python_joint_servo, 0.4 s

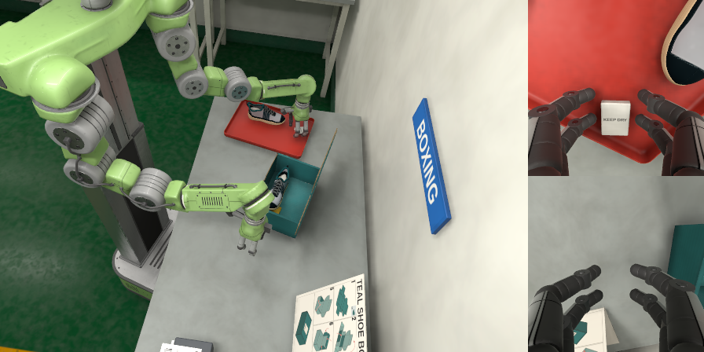R joints -12 -11 65 57 56 -143 -23, 499 -111 970, 0 0 -100, -1 100 0, 36, tips 18 -26 147, 18 26 147, -18 26 147, -18 -26 147. L joints 45 13 43 26 30 -98 -69, 428 550 823, 0 0 -100, -59 80 0, 52, tips 18 34 147, 18 -34 146, -18 -34 146, -18 34 146. Torso joints 797. Base. Camera 667 -595 2014, -18 57 -80, 92 39 7
right.servo_j([-0.203, -0.183, 1.127, 0.990, 0.982, -2.500, -0.399])
right.gripper.move(0.036)
right.move_thumb(0.018, -0.026, 0.147)
right.move_index(0.018, 0.026, 0.147)
right.move_middle(-0.018, 0.026, 0.147)
right.move_ring(-0.018, -0.026, 0.147)
left.servo_j([0.792, 0.219, 0.754, 0.459, 0.522, -1.714, -1.202])
left.gripper.move(0.052)
left.move_thumb(0.018, 0.034, 0.147)
left.move_index(0.018, -0.034, 0.146)
left.move_middle(-0.018, -0.034, 0.146)
left.move_ring(-0.018, 0.034, 0.146)
torso.move(0.797)
base.move(0.000, 0.000, 0.000)

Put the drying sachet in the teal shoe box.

right.servo_j([-0.204, -0.179, 1.125, 0.986, 0.981, -2.500, -0.398])
left.servo_j([0.791, 0.234, 0.726, 0.453, 0.509, -1.686, -1.213])
left.gripper.move(0.053)
left.move_ring(-0.018, 0.035, 0.146)
